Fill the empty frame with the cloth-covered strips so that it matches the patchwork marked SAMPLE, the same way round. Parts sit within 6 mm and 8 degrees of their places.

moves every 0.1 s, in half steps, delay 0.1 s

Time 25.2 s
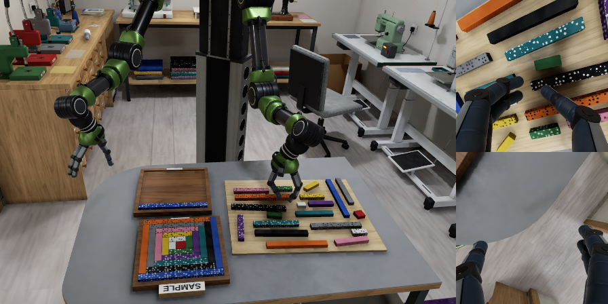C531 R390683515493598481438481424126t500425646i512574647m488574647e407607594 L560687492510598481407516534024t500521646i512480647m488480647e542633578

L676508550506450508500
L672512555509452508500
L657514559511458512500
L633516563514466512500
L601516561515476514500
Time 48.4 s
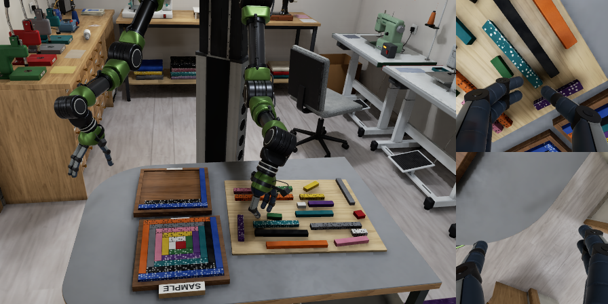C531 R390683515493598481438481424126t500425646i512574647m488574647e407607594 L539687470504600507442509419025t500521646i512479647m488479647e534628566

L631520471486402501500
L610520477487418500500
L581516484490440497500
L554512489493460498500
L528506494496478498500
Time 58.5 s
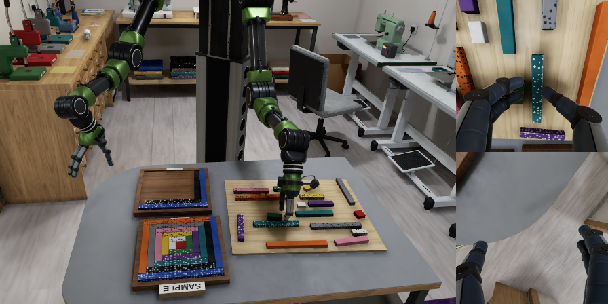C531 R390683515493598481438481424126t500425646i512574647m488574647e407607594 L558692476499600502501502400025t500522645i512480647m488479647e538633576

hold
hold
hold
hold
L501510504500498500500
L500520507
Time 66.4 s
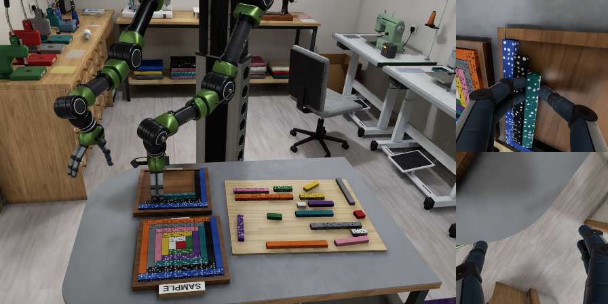C531 R390683515493598481438481424126t500425646i512574647m488574647e407607594 L450697498506593465489536593015t500517645i512484647m488485646e497626572

Lt500501500i500499500m500499500
Lt500502500i500498500m500498500
Lt500503500i500496500m500497500
Lt500503500m500497500
Lt500502500i500497500m500497500
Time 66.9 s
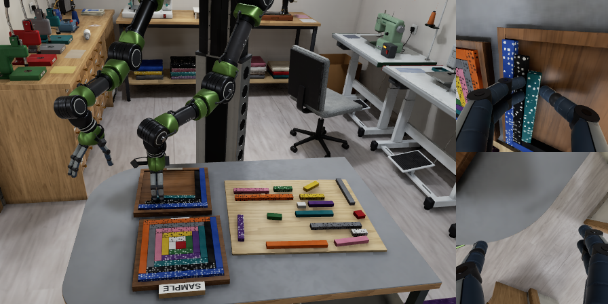C531 R390683515493598481438481424126t500425646i512574647m488574647e407607594 L450697498507593465490536593021t500520645i512482647m488482647e497626572

hold
hold
L501492502
L504482502500498500500
L511468502500492500500
L526458501503484500500
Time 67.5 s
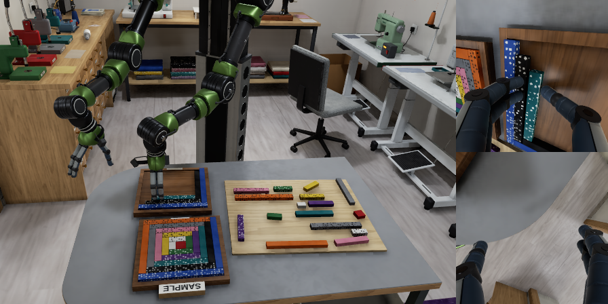C531 R390683515493598481438481424126t500425646i512574647m488574647e407607594 L450695498507593465489536593024t500521645i512480647m488480647e497626572

L550456497504468502500
L579458495507448502500
L614466492508426504500
L643472490509408506500
L663478487510394507500
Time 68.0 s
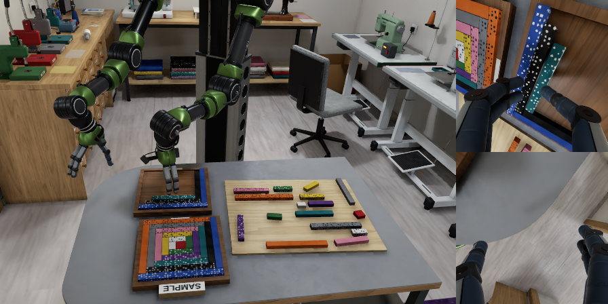C531 R390683515493598481438481424126t500425646i512574647m488574647e407607594 L464688497515595471461532586024t500521646i512480647m488480647e503628573

L673484487510386510500
L676490487508382511500
L677494489507380512500
L677498489504380512500
L677498489502380513500
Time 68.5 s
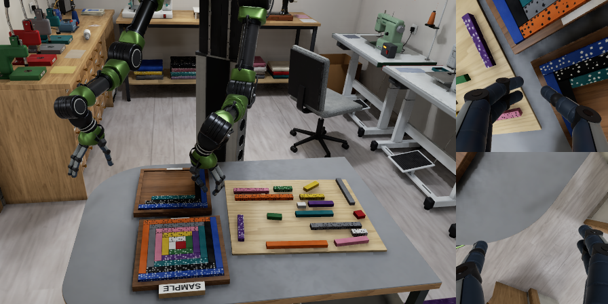C531 R390683515493598481438481424126t500425646i512574647m488574647e407607594 L498685494522597493409523534024t500521645i512480647m488480647e518633576

L676498490500380513500
L676498490497380512500
L677500492493380510500
L676504490490380510500
L677510492489380508500
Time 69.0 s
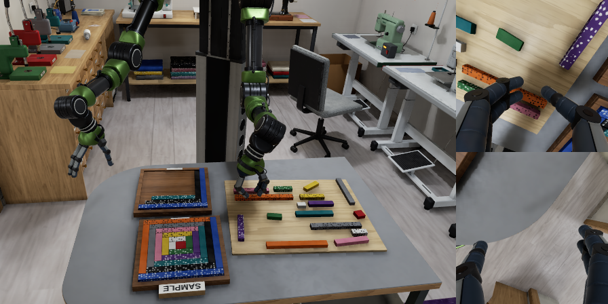C531 R390683515493598481438481424126t500425646i512574647m488574647e407607594 L533686492512599508412514455024t500521645i512480647m488480647e531635581

L678516490488380507500
L677520492486382505500
L670522492487388502500
L652522493488400501500
L629520495489416498500
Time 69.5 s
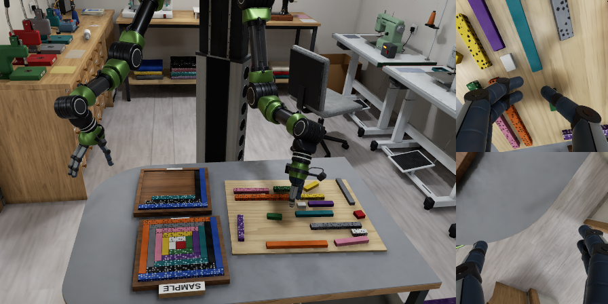C531 R390683515493598481438481424126t500425646i512574647m488574647e407607594 L567689489500600505472505404024t500521645i512480647m488480647e540636584

L595516496490438497500
L564512499492460496500
L533506500498478497500
hold
L504498502
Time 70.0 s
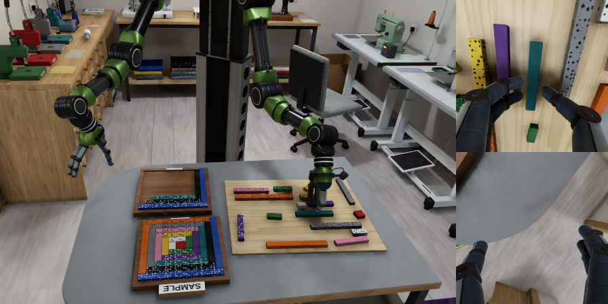C531 R390683515493598481438481424126t500425646i512574647m488574647e407607594 L583693488499600500508500400024t500521645i512480647m488480647e544635584

L500498503499500498500
hold
hold
L498510501
L497522500
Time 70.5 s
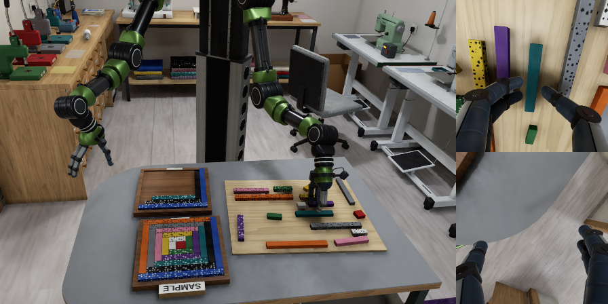C531 R390683515493598481438481424126t500425646i512574647m488574647e407607594 L584693488500600500508500400024t500521645i512480647m488480647e544635584

L497532500
L497534500
L498530501
L500522503
hold
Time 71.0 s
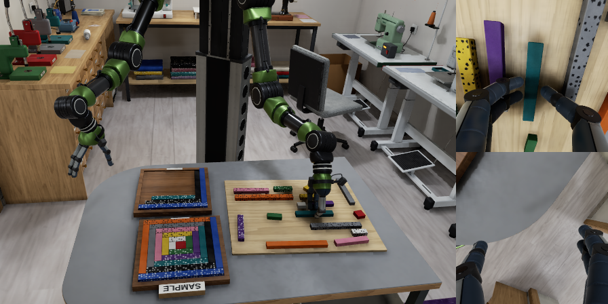C531 R390683515493598481438481424126t500425646i512574647m488574647e407607594 L583699488500600500508500400024t500521645i512480647m488480647e544635583

L500504503
hold
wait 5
L497496502
hold
hold
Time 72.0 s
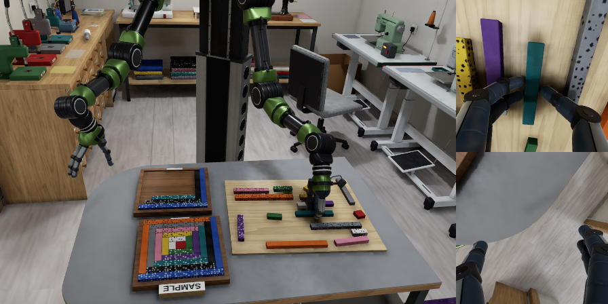C531 R390683515493598481438481424126t500425646i512574647m488574647e407607594 L583700488500600500508500400024t500521645i512480647m488480647e544635583

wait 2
Lt500495500i500505500m500505500
hold
Lt500495500i500505500m500505500
Li500505500m500505500
Lt500497499i500502499m500502499
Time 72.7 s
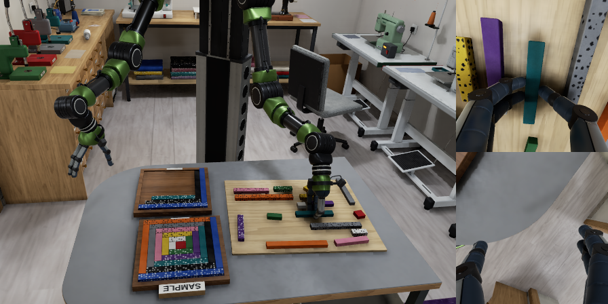C531 R390683515493598481438481424126t500425646i512574647m488574647e407607594 L583700488500600500508500400017t500518646i512483647m488484647e544635583

L500498503t500494497i500504498m500504498
Lt500491496i500506497m500506497
hold
L500496503m500507498
L500494503
L500490503i500507498
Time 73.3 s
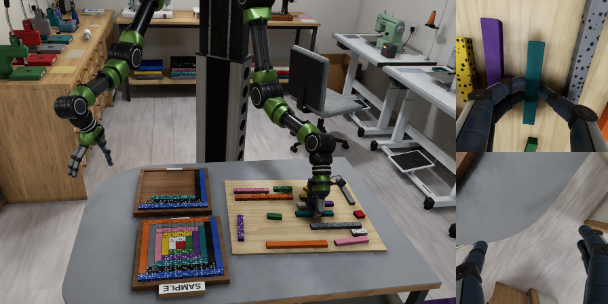C531 R390683515493598481438481424126t500425646i512574647m488574647e407607594 L583700488500600500508500400015t500516645i512484646m488484646e544635583

L500484503
L494474505500502500500
L485458506500504500500
L466450511503512500500
L443448518504520499500
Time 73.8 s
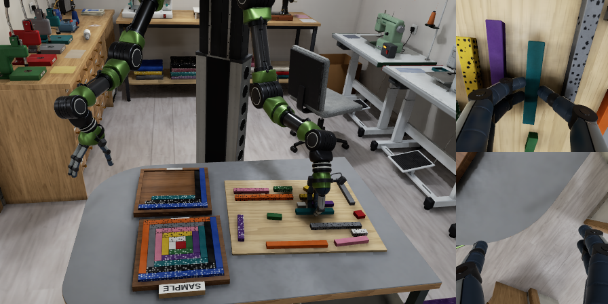C531 R390683515493598481438481424126t500425646i512574647m488574647e407607594 L583697488500600500507500400015t500516645i512484646m488484647e544635584

L412454526507530500500
L385462534512540499500
L363470541514548499500
L348478545516556498500
L339486546516560498500
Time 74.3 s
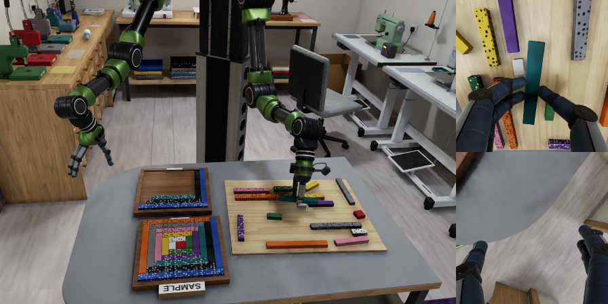C531 R390683515493598481438481424126t500425646i512574647m488574647e407607594 L566688493502600505487505401015t500516645i512484646m488484647e538638589

L336492549515562496500
L335496547514564495500
L333498548515566494500
L333500548514570492500
L332502549514570492500
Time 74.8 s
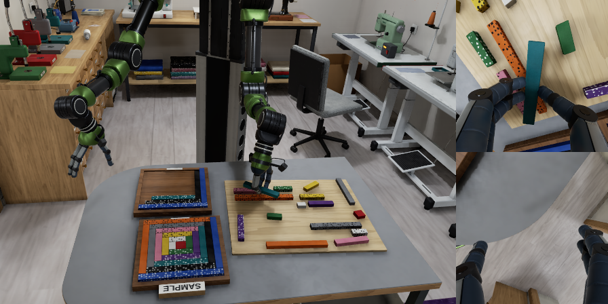C531 R390683515493598481438481424126t500425646i512574647m488574647e407607594 L534687502509599513448516416015t500516645i512484646m488484647e530640595

L332504549513572490500
L332506549510572490500
L335510550509572488500
L339512549509570488500
L351512545506564488500
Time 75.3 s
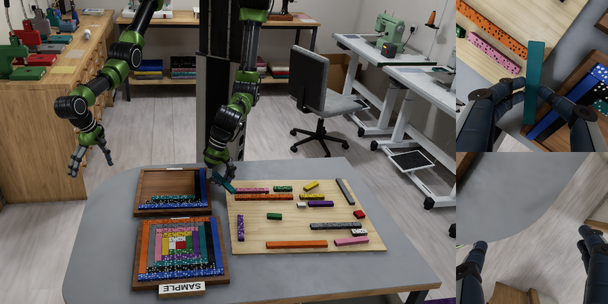C531 R390683515493598481438481424126t500425646i512574647m488574647e407607594 L502688511524596513417527451015t500516645i512484646m488484647e523640596

L370512541506556491500
L397510533502544493500
L427508523502532496500
L455506517
L477502510500510500500
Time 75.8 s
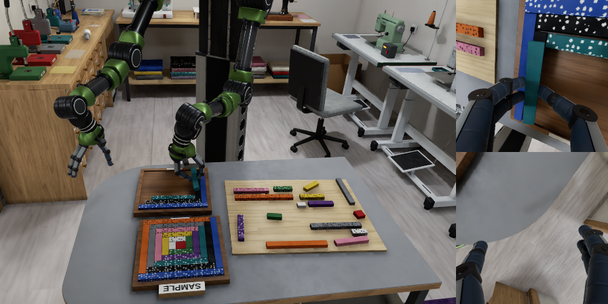C531 R390683515493598481438481424126t500425646i512574647m488574647e407607594 L477690518534594505407535485015t500516645i512484646m488484647e516639594

L491500504500504500500
hold
hold
hold
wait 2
L501500502
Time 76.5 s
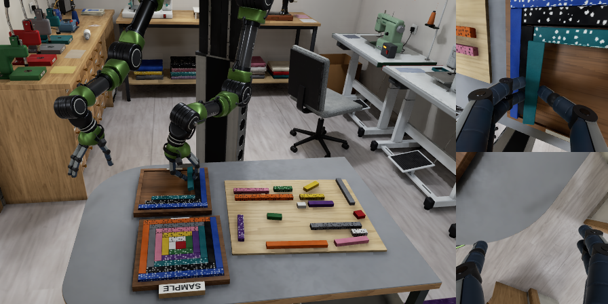C531 R390683515493598481438481424126t500425646i512574647m488574647e407607594 L475691519535594504407535489015t500516645i512484646m488484647e515639594

L503500500
hold
Lt500494498m500508497
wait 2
L499512508502500499500
L498526511
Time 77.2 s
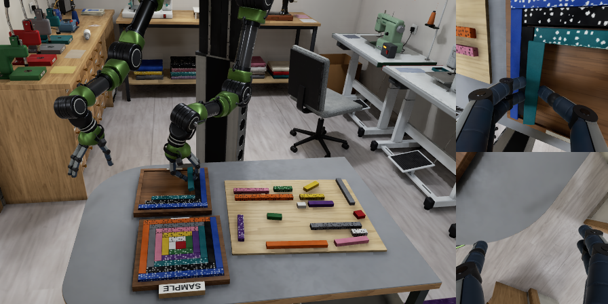C531 R390683515493598481438481424126t500425646i512574647m488574647e407607594 L475691519535594504407535489015t500517645i512484646m488484646e515639593

L498534511
L500532507
L506522498
L510510490
L510502487
